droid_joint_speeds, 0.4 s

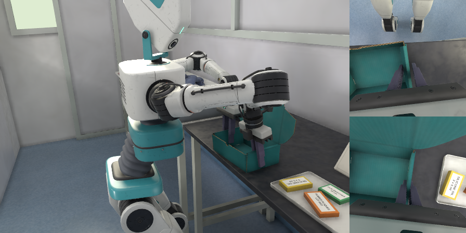R joints 111 49 -124 127 -101 63 70, 404 -193 27, 20 3 -98, 16 -99 0, 8. L joints 96 18 -102 107 -87 81 -83, 380 35 39, -1 3 -100, -17 99 3, 31. Torso joints 300. Base. Camera -151 -1085 575, 24 92 -32, 96 -27 -5

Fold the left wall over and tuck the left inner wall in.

[0.00, 0.00, 0.00, 0.00, 0.00, 0.00, 0.00, 1.00, 0.26, -0.25, 0.16, -0.27, 0.37, 0.48, -0.04, 0.76, -0.001, 0.000, 0.000, 0.000]
